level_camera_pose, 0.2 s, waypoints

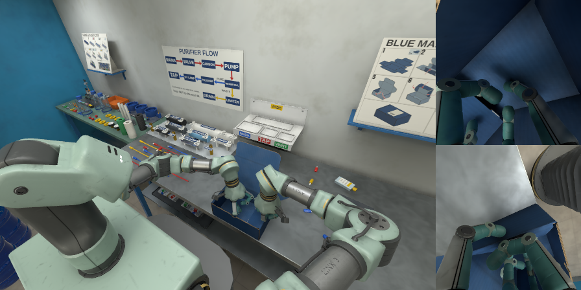R 140 720 460, 3 100 5, -100 2 4, 37, tips 0 -14 135, -17 -11 95, -39 23 146. L 41 769 539, 18 97 -18, -71 26 66, 10, tips 0 -1 146, 17 -9 109, -16 -9 108. Base. Camera 784, -5 59 80, 100 8 0
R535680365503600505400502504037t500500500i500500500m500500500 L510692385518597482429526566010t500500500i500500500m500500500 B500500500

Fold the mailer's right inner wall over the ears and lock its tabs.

R535680365503600504400503504021t500503502m508495502 L510695385517597482429524566026t500526510
